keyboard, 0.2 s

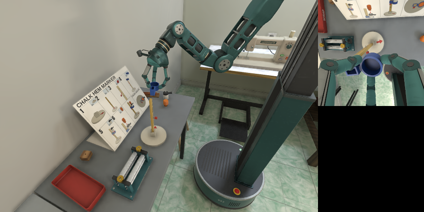R -41 374 617, -20 97 -15, 79 25 57, 43, tips 0 -29 152, 26 15 152, -25 15 152. Base. Camera 1462, -3 63 77, 100 5 0

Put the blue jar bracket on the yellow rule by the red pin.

> a9 f7 s11 e1 x15
